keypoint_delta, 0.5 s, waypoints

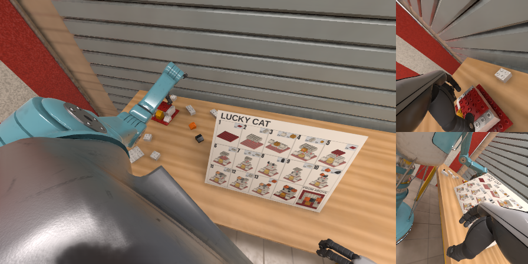R 355 508 -45, -10 98 14, -57 -17 81, 60, tips 15 10 125, 21 84 126, 4 85 125. L -186 507 599, 0 100 0, 89 0 -46, 38, tips 15 -11 114, 15 -83 115, 6 -44 71. Base. Head 45 52. Camera 588, 0 79 61, 100 0 0

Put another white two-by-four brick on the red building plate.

R500500500t500500500i500500500m500500500 L500500500517501491483501508t501516509i499484510m500501503 B500500500
